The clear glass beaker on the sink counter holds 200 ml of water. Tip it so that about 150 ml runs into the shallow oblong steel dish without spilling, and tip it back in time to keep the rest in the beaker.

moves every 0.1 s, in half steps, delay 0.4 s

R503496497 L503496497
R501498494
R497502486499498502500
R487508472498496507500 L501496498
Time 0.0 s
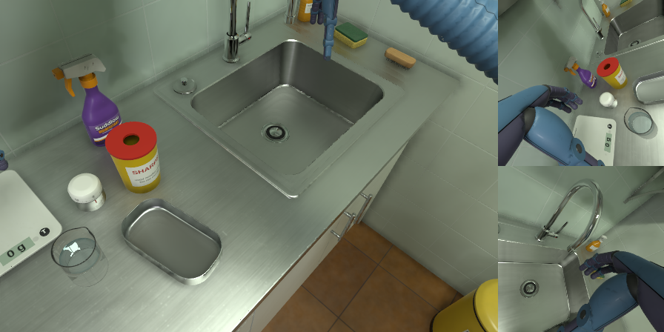C551 R547607425500600500496500600116t515473639i523611642m506611642r489611637e652601351 L420605314500600500504500400116t515527639i523389642m506389642r489388637e380635211

R478512460498496511500
R466518444497494515500
R455524433494490518500
R447526426493488522500
R445526425492488525500
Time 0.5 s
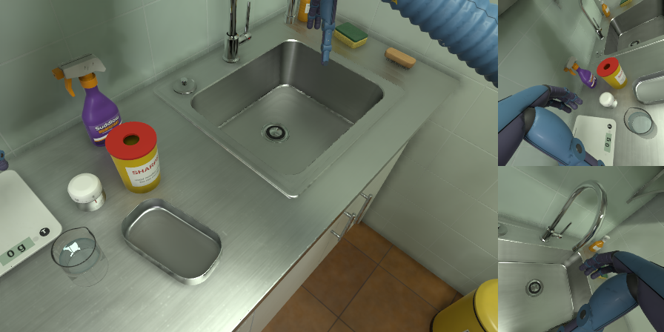C551 R545609422497600499495501600116t515473639i523611642m506611642r489612637e653603352 L420605314500600500504500400116t515527639i523389642m506389642r489388637e380635211

R444524423492488525500
R444522421492486525500e486556510
R443522419491486523500e486562510
R445520419493488522500e483560508
R447522418493490522500
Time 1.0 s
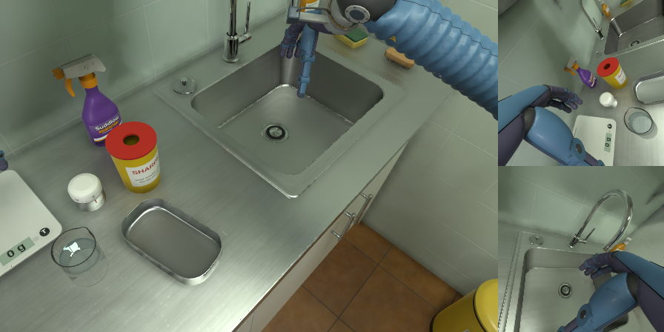C551 R530616403479597493485504599116t515473639i523611642m506611642r489612637e655613353 L420605314500600500504500400116t515527639i523389642m506389642r489388637e380635211

R446514414493488522500
R448522412493488522500
R448522414493490520500
R447522416493490520500
R445522417495490520500
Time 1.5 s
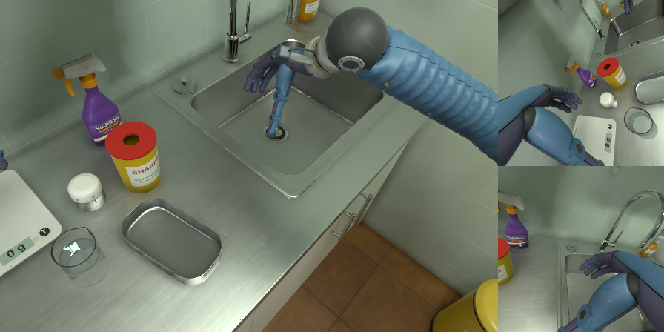C551 R514622381461590483473506596116t515473639i523611642m506611642r489612637e653627355 L420605314500600500504500400116t515527639i523389642m506389642r489388637e380635211

R443522417494490518500
R441524420494490518500e452558499
R436526423494490518500e444562497
R433526428494490518500
R426528432494490518500
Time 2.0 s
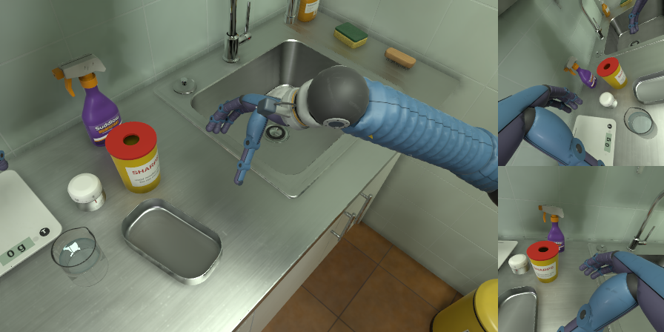C551 R498628358447581474462505593116t515473639i523611642m506611642r489612637e647640356 L420605314500600500504500400116t515527639i523389642m506389642r489388637e380635211

R421530439494492518500
R417530448496492517500
R416528459496492515500
R423526469495494514500e439528488
R433520479497494511500e463486499
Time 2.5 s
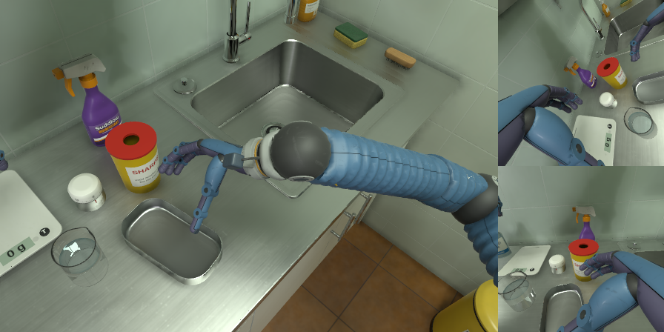C551 R478636338438570465453503588116t515473639i523611642m506611642r489612637e633654355 L420605314500600500504500400116t515527639i523389642m506389642r489388637e380635211

R452512489498496509500e481464505
R472506496499498506500e489470505
R487502499e492486502
Re494496499 L504496499
R501496498
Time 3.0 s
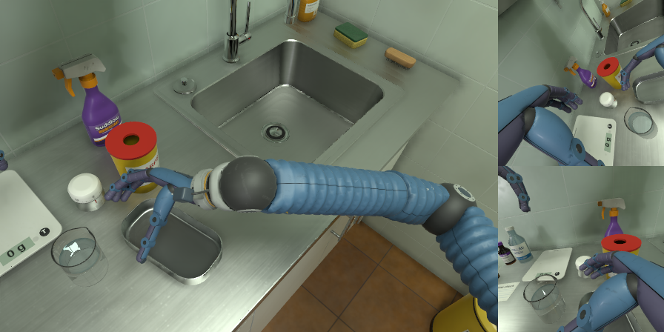C551 R457643329433560458447501585116t515473639i523611642m506611642r489612637e618660353 L420605314500600500504500400116t515527639i523389642m506389642r489388637e380635212

hold
hold
hold
hold
R503492497
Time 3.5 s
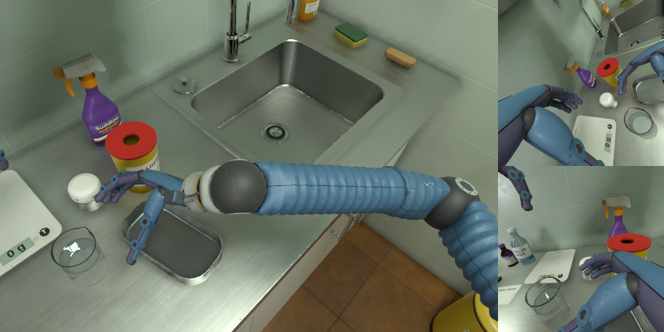C551 R454644329432559457447500585116t515473639i523611642m506611642r489612637e617655354 L420605314500600500504500400116t515527639i523389642m506389642r489388637e380635211

R505492497
hold
hold
R502496500
Rt500501500i500499500m500499500r500499500
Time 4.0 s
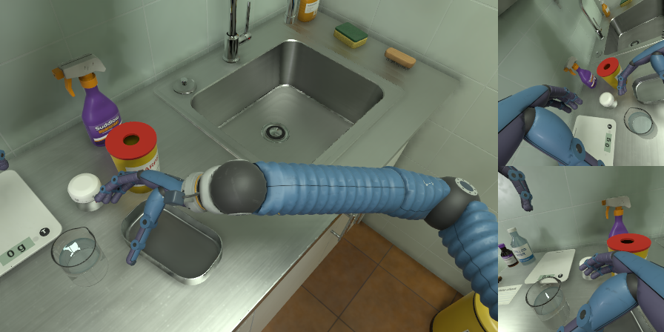C551 R454643329432559457447500585116t515473639i523611642m506611642r489612637e617655354 L420605314500600500504500400116t515527639i523389642m506389642r489388637e380635211

R499498496t500504502i500496500m500495500r500496500e494492501
R494502491t500505502i500495500r500495500e492482502
R484510485t500507502i500495500m500495500r500495500e486472503
R475516481t500505501i500495500m500495500r500495500e480462503
R466524477i500499500m500499500r500495500e474450502
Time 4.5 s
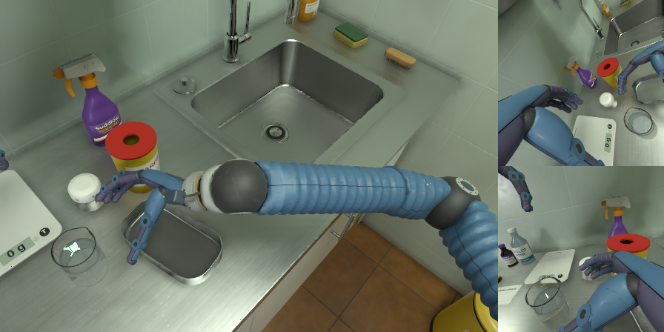C551 R454643329432559457447500585116t515473639i523610642m506610642r489611637e617655354 L420605314500600500504500400116t515527639i523389642m506389642r489388637e380635211

R460526473t500511503i500494501m500497500e469438501
R462530472498500500500t500501500i500499500m500499500r500499500e465444498
R467528475t500504501i500498500e464456496
R472522480t500513502i500493500m500495500e464460494
R479516482t500496499i500500499m500499500e470458495
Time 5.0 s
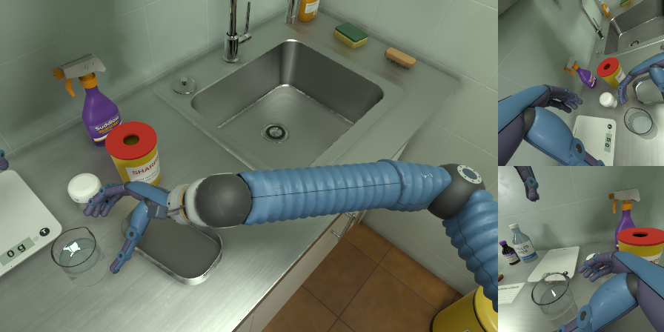C551 R447648325432559457447500585107t515482641i523603642m506604642r490603637e615646355 L420605314500600500504500400116t515527639i523389642m506389642r489388637e380635212

R487510489i500502500e476472495
R492506492e478494495
Ri500501500e487504497
hold
hold
